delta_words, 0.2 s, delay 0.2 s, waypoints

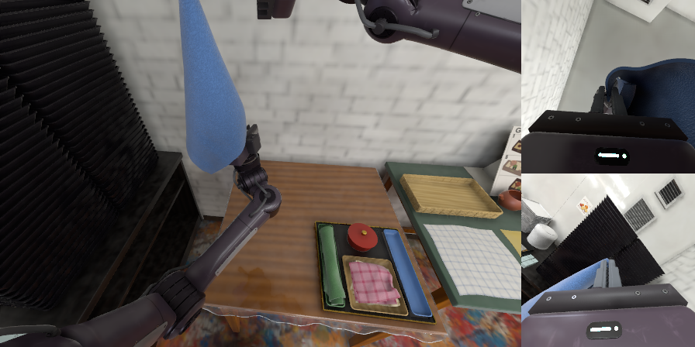R -78 -11 370, -100 0 -7, -4 -82 58, 2. L -69 199 411, -22 -97 10, -41 0 -91, 12. Base. Head 6 44. Camera 1453, 0 70 72, 100 0 0

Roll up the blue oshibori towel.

R near 1 tipnear 1 open 1 L right 6 up 2 near 10 cw 1 open 3 B500499500
